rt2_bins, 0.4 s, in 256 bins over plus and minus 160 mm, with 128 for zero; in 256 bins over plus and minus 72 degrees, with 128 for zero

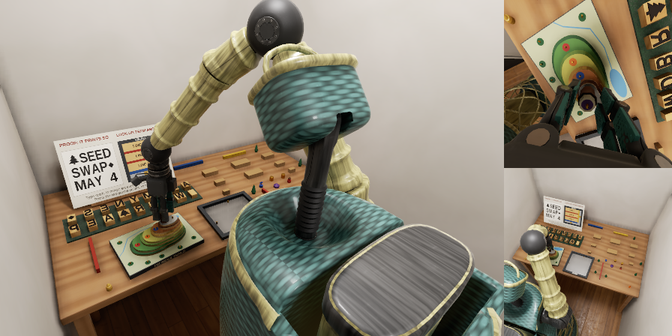R 563 103 124, 0 1 -100, 75 -66 -1, 38. Base. Camera -219 348 740, 69 -54 -49, -59 -80 5

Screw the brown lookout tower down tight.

0 128 129 127 128 128 157 168 128 128 128
